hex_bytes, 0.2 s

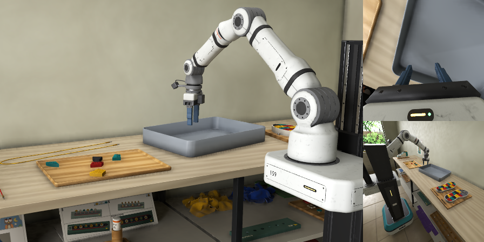R 52 364 1905, -1 100 0, 38 0 92, 60. Base. Camera 492, 0 19 98, 100 -1 0

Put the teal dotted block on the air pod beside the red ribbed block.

97362B8047FA7F370574C800800800
